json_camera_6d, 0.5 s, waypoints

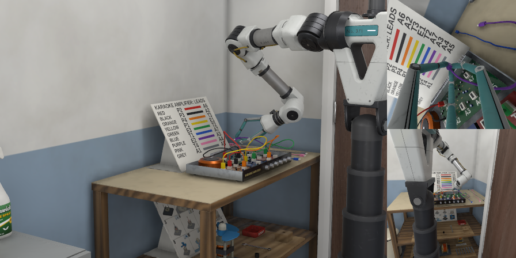R 200 47 2502, -72 42 55, 42 90 -13, 4, tips 0 -16 199, 4 2 199, -4 2 199. Base. Camera 1345, 0 -99 -15
{"arm": {"position": [0.200, 0.047, 2.502], "rotation": [0.545, -0.141, 0.827, 0.423, 0.897, -0.126], "gripper": 0.004, "thumb": [0.000, -0.016, 0.199], "index": [0.004, 0.002, 0.199], "middle": [-0.004, 0.002, 0.199]}, "base": [0.000, 0.000, 0.000]}

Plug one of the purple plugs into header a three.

{"arm": {"position": [0.204, 0.026, 2.475], "rotation": [0.270, -0.456, 0.848, 0.794, 0.603, 0.071], "gripper": 0.030, "thumb": [0.000, 0.007, 0.190], "index": [-0.025, -0.014, 0.183], "middle": [0.024, -0.014, 0.183]}, "base": [0.000, 0.000, 0.000]}
